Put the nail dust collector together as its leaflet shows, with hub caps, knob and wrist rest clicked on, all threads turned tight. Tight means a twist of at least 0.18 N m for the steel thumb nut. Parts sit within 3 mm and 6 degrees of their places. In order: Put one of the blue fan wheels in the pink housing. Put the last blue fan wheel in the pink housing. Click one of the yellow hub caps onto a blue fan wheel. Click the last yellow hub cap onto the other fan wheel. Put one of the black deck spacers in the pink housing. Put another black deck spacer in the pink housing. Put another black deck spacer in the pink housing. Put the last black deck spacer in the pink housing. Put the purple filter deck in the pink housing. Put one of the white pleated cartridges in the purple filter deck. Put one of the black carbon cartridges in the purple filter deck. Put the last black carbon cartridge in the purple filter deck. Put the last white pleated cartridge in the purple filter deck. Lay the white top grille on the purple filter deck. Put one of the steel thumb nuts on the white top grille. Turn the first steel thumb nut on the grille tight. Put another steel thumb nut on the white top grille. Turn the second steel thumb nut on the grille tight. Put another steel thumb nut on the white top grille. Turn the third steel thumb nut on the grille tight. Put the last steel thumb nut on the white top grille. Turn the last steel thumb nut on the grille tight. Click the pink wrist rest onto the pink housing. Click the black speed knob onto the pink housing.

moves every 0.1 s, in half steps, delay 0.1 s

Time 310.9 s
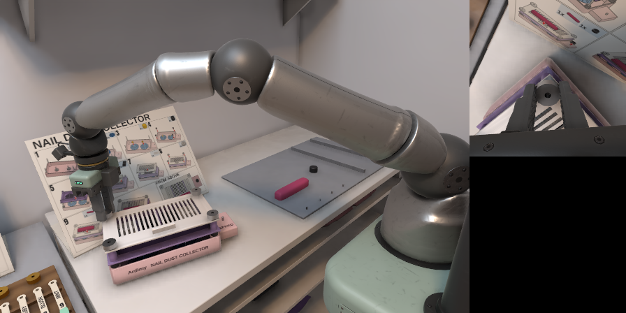C523 R419599405499600501541500591024e501517374

R500502500500610500500
R500502500500610500500
R500502500500610500500e493516479
R501502501500610500500
R500502500500610500500
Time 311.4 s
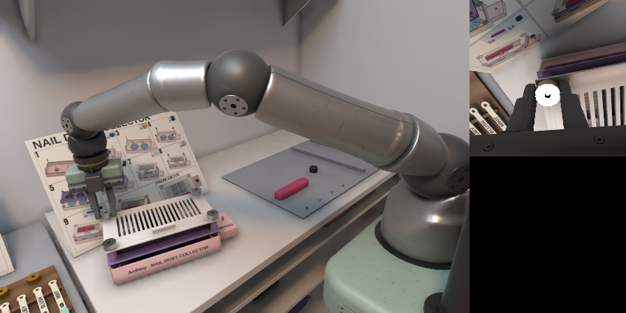C523 R419599405500600501600500509024e500520369

R500502500500608500500
R500502500499610501500e495516483
R500502500499610501500
R500502500500610500500
R500502500500610500500
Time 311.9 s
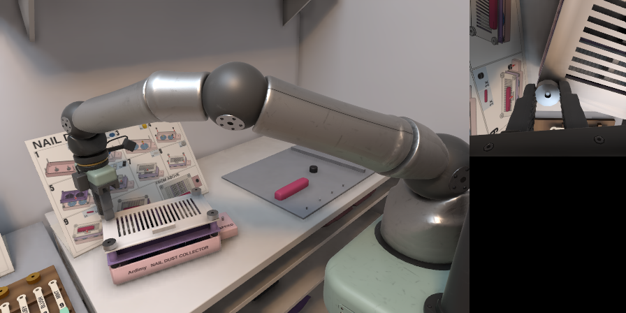C523 R419599405500600500557500418024e499524366

R500502500500584500500
R500502500500540500500
hold
hold
R500502500500500500511
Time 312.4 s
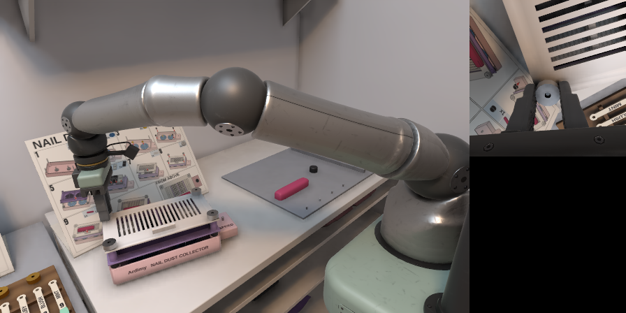C523 R419599405500600500522500402024e498525364

hold
hold
hold
R500498500500490500500
R500498500500452500500e500498500
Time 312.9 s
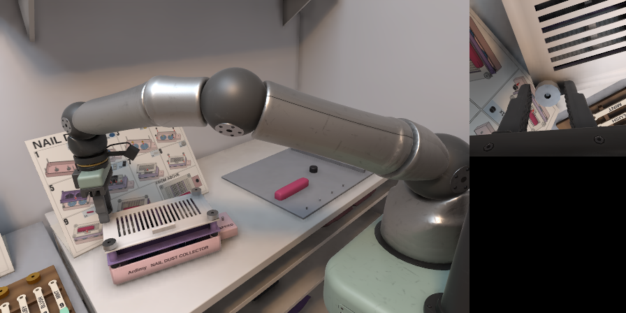C523 R419599405500600500524500403035e498525365

R500498500500412500500
R500500500500394500500
R500500503500390500500
R501500501500390500500
R500498500500390500500
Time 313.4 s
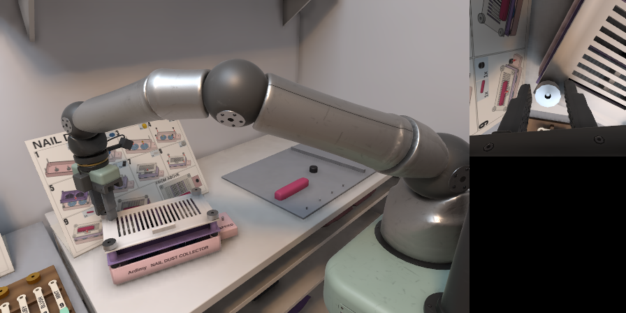C523 R419599405500600500594500465035e499522368

R500500500500390500500e503490511
R500500500500390500500
R500500500500390500500
R500500500500390500500
R500500500500392500500
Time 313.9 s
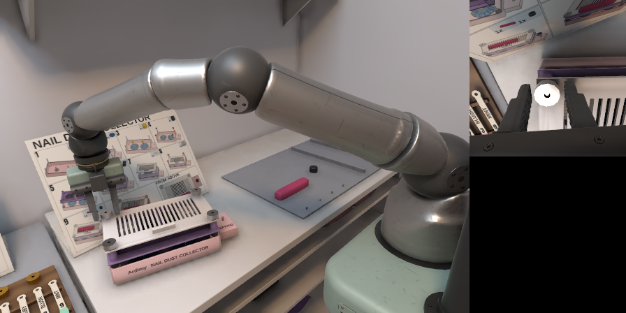C523 R419599405500600500576500564035e501518372

R499498499500392500500e504492516
R500500500500390500500
R500500500500390500500
R501500501500392500500
R500500500500390500500
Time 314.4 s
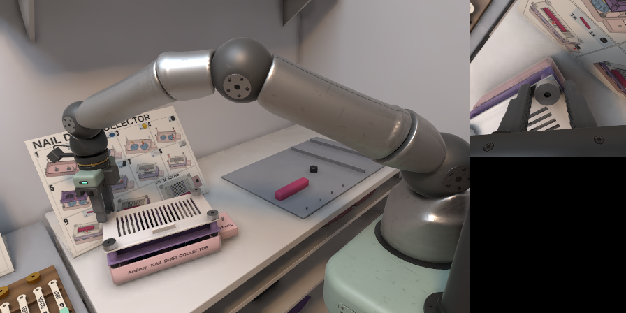C523 R419599405499600500482500598035e502515378

R499500499500390500500
R500500500501390501500e504494516
R500500500501392501500
R500498500500390500500
R499500501500390500500
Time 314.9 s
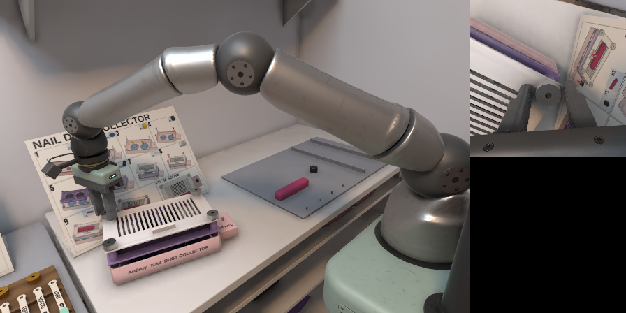C523 R419599405499600500405500532035e503514384

R500500500500392500500
R501500499500392500500
R500500500500390500500e502500517
R500502500500390500500
R500502500500398500500
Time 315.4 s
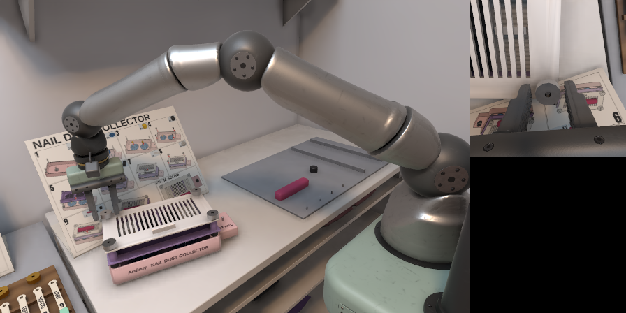C523 R419599405500600499425500433035e504514390

R501500501500438500500
R500500500500480500485
hold
R500500500500500500500
hold
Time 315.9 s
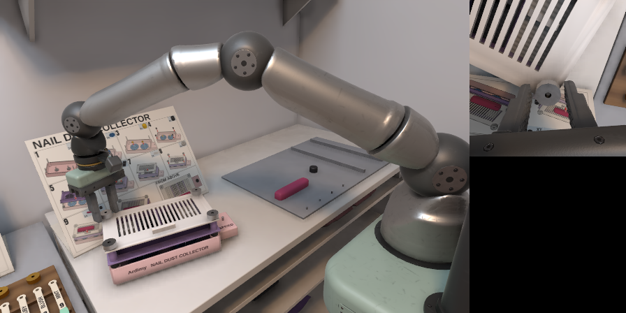C523 R419599405500600500447500415035e504514392

hold
hold
R500500500500508500500
R500500500500544500500
R500500500500582500494
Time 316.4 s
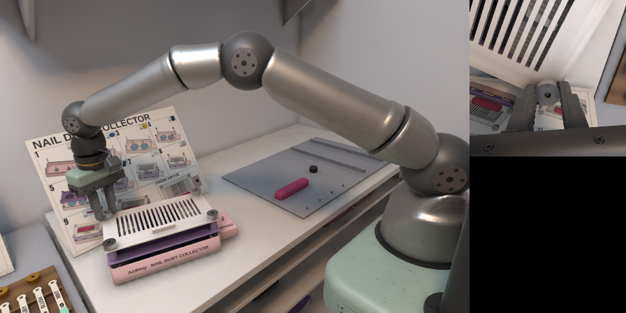C523 R419599405500600500435500424024e504514391

R500500500500598500500
R500500500500602500500e496500473
R500500500500602500500
R500500500500602500500
R500500500500602500500
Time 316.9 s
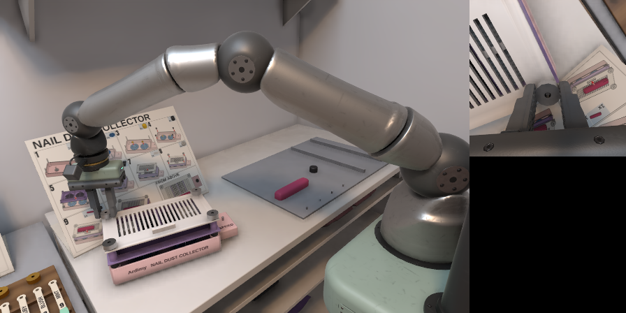C523 R419599405500600500401500511024e503514385

R500502500500600500500
R500502500500600500500
R500502500500602500500e496506473
R500502500500604500500
R500502500500602500500
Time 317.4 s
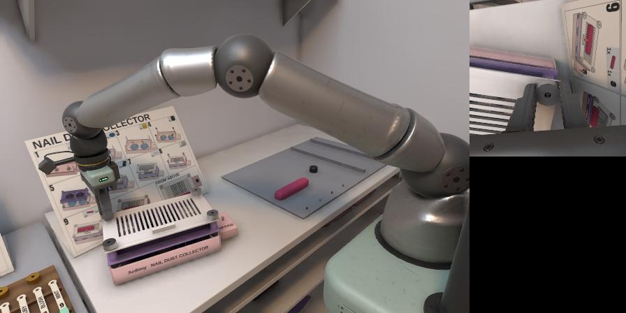C523 R419599405499600500454500589024e502515379

R500502500500602500500
R500502500500602500500
R500502500500600500500
R500502500500600500500e495512477
R500502500500594500500
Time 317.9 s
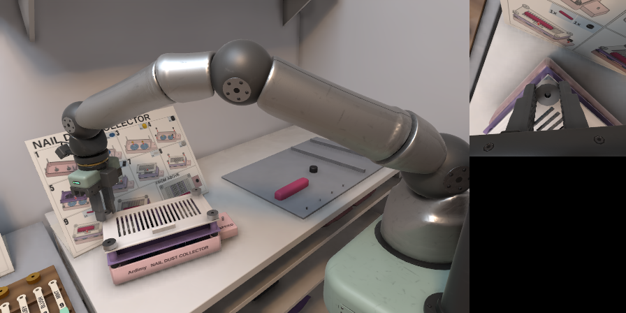C523 R419599405500600500547500588024e501517374

R500502500500586500500
R500502500500582500500
R500502500500582500500
R500502500500582500500
R500502500500582500500e495512483
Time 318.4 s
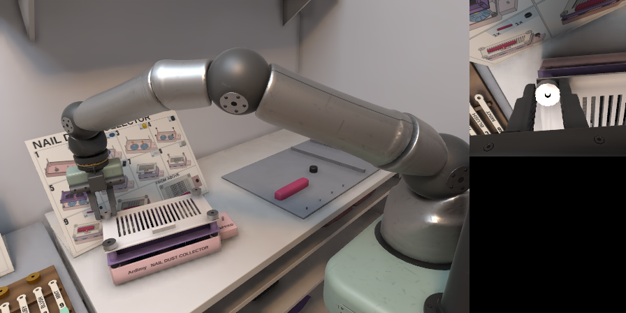C523 R419599405500600501596500528024e500520371

R500500500500584500500
R500500500500584500500
R500500500500584500500
R501500501500578500490
R500500500500548500500
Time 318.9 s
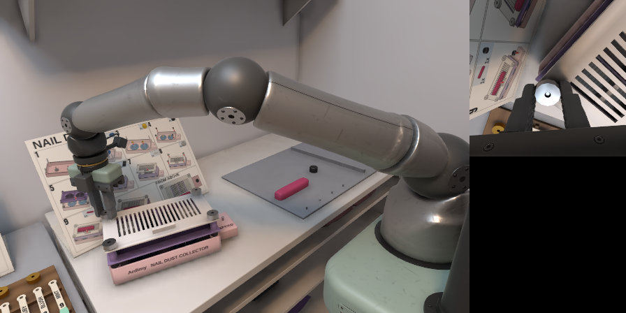C523 R419599405500600500588500453025e499522367

R500502500500516500500
R500502500500502500504
R500502500500502500500
hold
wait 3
R500502500500530500500
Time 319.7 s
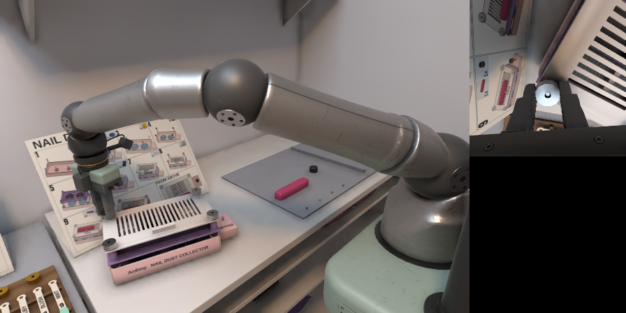C523 R419599405500600500585500447024e499523367

R500502500500558500500e496512487
R500500500500570500500
R500500500500572500500
R501500501500570500490
R500500500500564500500
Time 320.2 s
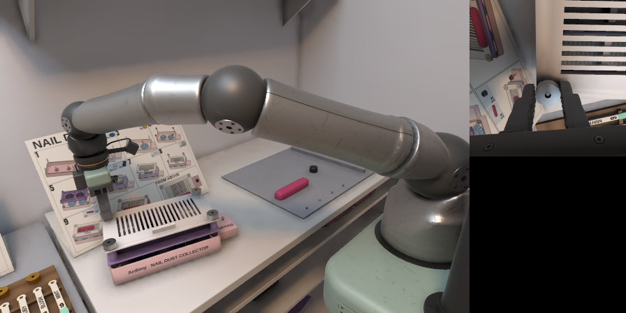C523 R419599405501600500533500406025e498525365

R499500499500540500500
R500500500500514500504
hold
hold
hold
hold
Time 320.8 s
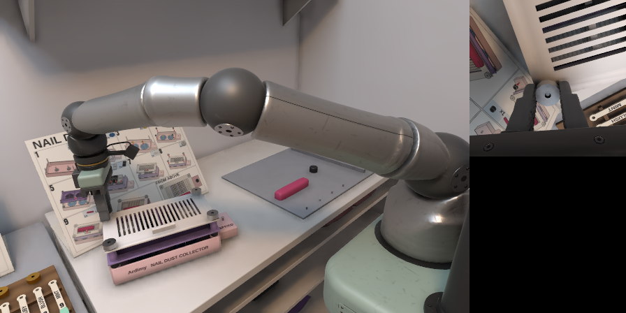C523 R419599405501600500522500402024e498526364

R500500500500500500512
hold
hold
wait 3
R501476501
R510452504500500500519
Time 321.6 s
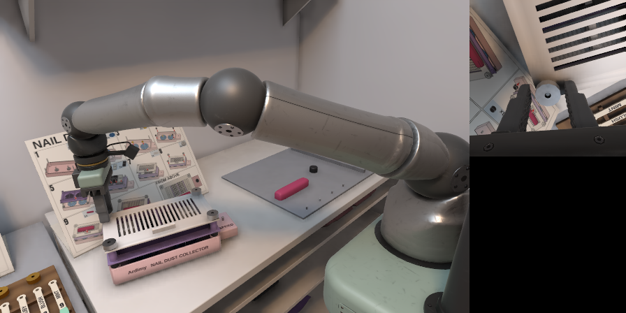C523 R419597405501600500522499402036e498525364

R542442521500496500500e527450485
R577450537500490500500e540430475
R599468549500486500500e549424478
R612490553500486500500e548428487
R616502555501486499500e547436494
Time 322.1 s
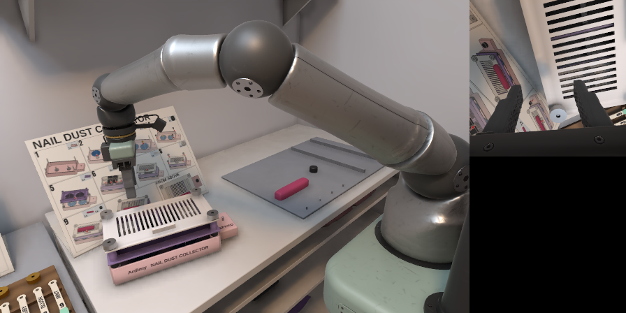C523 R440587415500600499531500405055e509507360

R618504556501484499500e545442504
R616504558501484499500e544444514
R616502558500486500500e543448519
R618502556499486499500
R616504555500486497500
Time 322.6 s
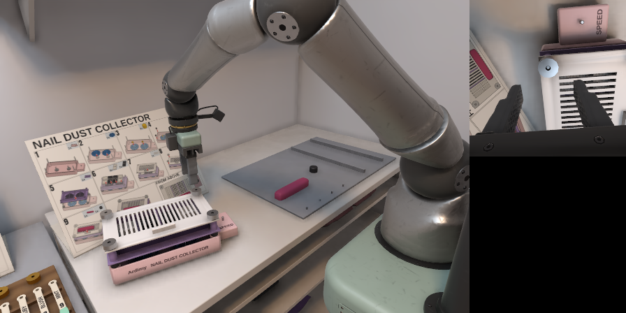C523 R473588430499600499544500410055e522491364

R615504556501484499500
R615502556501484499500
R615502556501486499500
R615504556500486500500e537472539
R616504555500486500500
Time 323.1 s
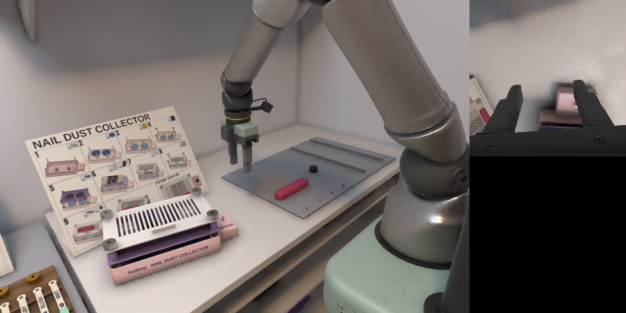C523 R505589445499600500557500418055e534481374

R613506555500486497500
R599522549500486497500
R581538538500488500500
R550544524
R524540510
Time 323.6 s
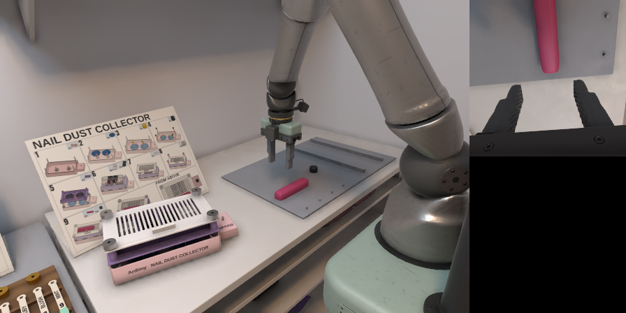C523 R530596456499600500566500424055e539479388

R506526503
R501508501
hold
hold
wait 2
R510520510500500500491
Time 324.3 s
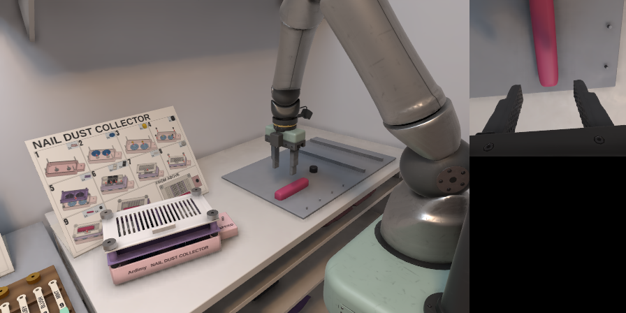C523 R531599457500600500565500424055e537480390

R522540520
R528554526
R529556525
R522552520501500499500
R512544513
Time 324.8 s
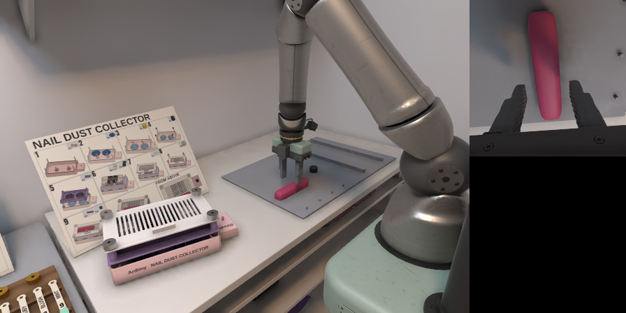C523 R537613463500600500565500424046e532487402

R504536504500500500500
R501530501
R500518500e489512508
hold
hold
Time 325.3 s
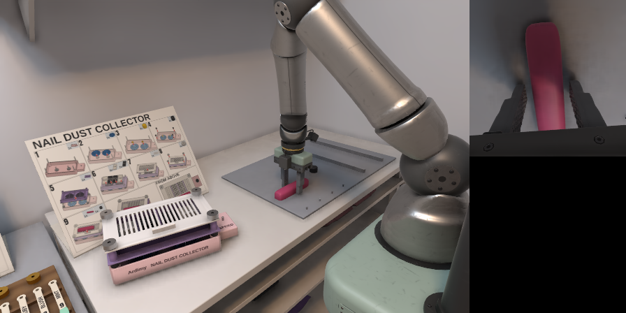C523 R538619463500600500565500424046e529490407

R500500500500500500460
R500500500500500500460
R500500500500500500460
hold
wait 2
R500500500500500500490
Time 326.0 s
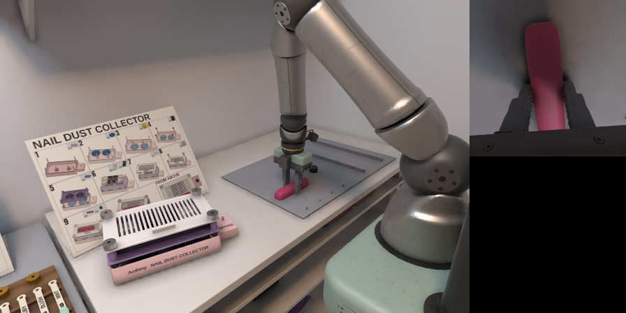C523 R538619463500600500565500424031e529490407

R500500500500500500490
R500500500500500500490
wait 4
R496476496
R489454488500496500500
R469446471500472500500
R450448454500446500500
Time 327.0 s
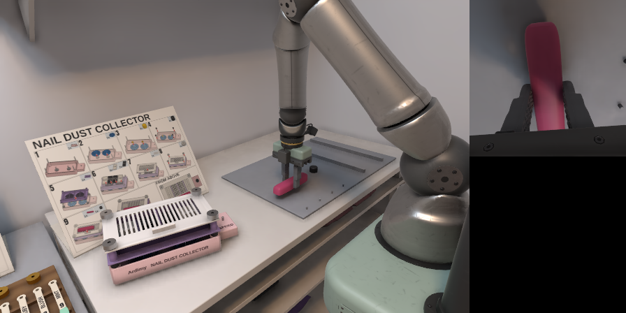C523 R534611460500600500572500431031e533485400

R433454436499426499500
R421462426499414499500
R414466422500412500500
R411468419499412501500
R410468417499410501500e521486461
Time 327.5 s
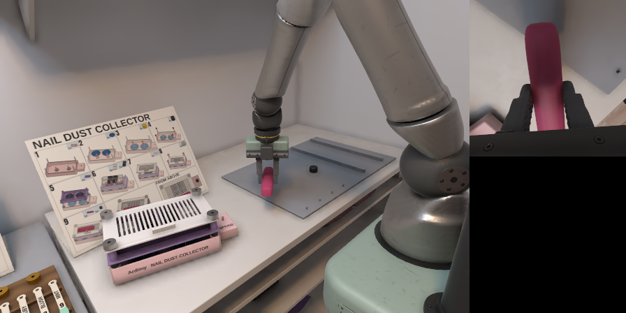C523 R513600440500600500600500503031e542477385

R411468419500410500500
R413468418500410500500
R411468419500410500500
R411468419497412500500
R411468419497412500500
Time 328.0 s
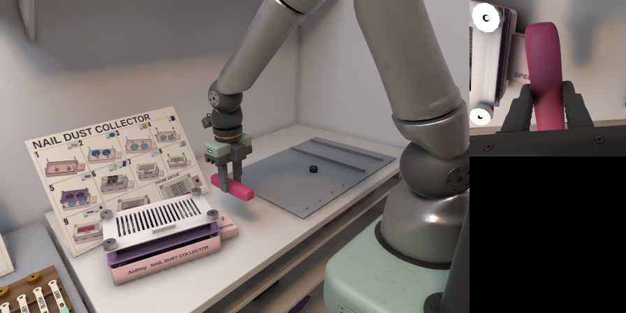C523 R487591418500600500561500579031e544475377

R411468419500412500500
R411468419501410501500
R415472423499410501500e473514484
R421482429499414501500
R435502438500432500500
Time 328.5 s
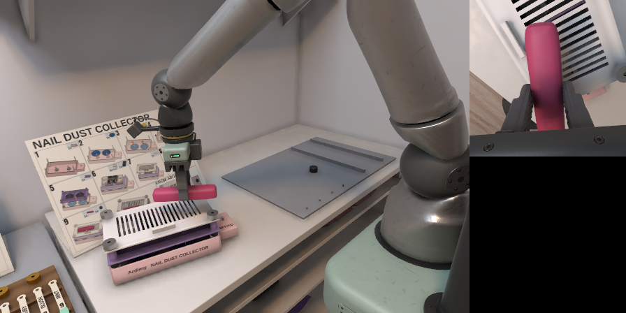C523 R463584396500600500480500598031e538479374

R451524455500454500500
R472538477499476501500
R489540491
R499524499
hold
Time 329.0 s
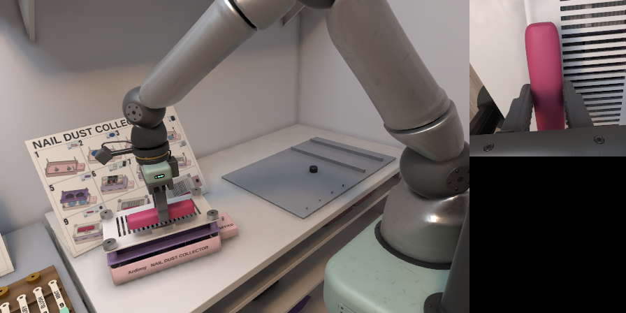C523 R456592390500600500459500591031e530483373

R500500500
R500500500
R500502500
R500510500
R499520501
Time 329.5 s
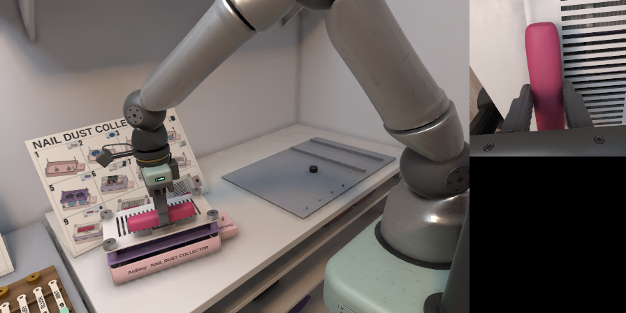C523 R456593390500600500459500591031e530484373

R499520501
R500512500
R501508499
R500510500
R500510500
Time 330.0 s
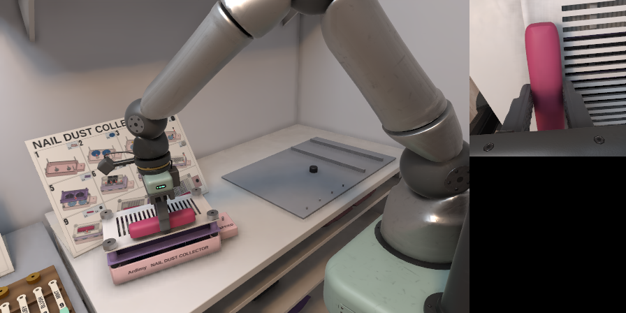C523 R456597390500600500459500591031e528485373

R500508500
hold
R500502500
hold
hold
R500504500
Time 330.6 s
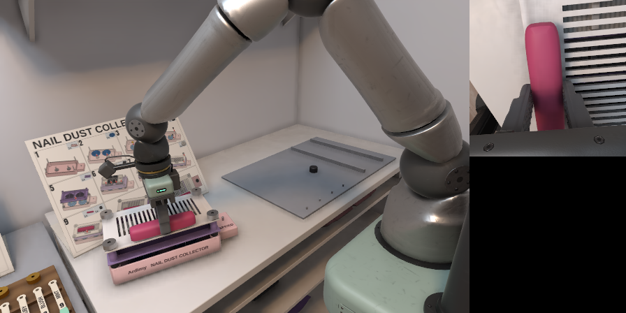C523 R456598390500600500459500591031e527486373

R500510500
R500512500
R500518500500498500500
R500522500
R500526500
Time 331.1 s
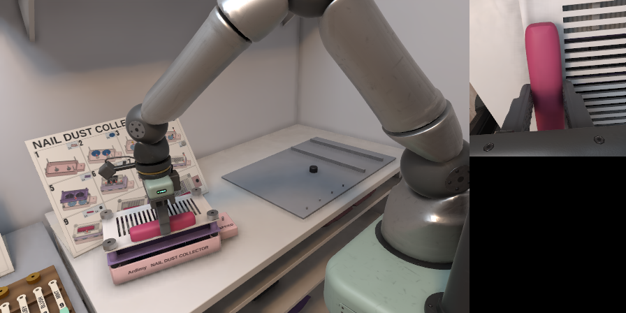C523 R456599390499600500459500591031e527486373

R500526500
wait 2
R500518500
R500512500
R500504500
R500498500
R500496500
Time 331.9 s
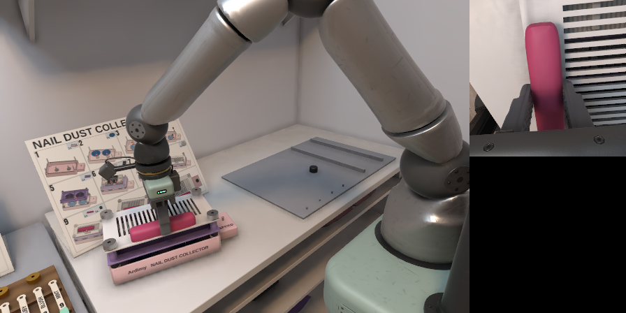C523 R456599390500600500459500591031e527486373

hold
hold
R500498500500500500512
R500500500
hold
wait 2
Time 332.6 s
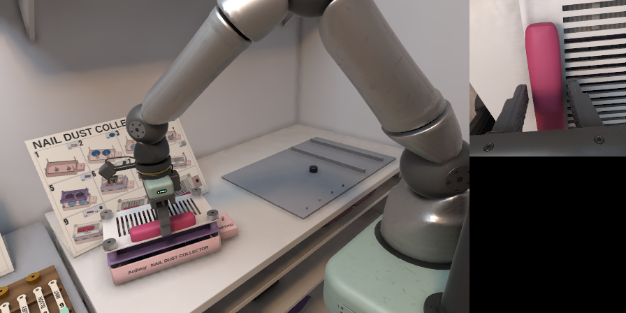C523 R456598390499600500459500591043e527486373

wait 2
R500476500
R506452506
R530442532
R558450561e555464517
R578472581
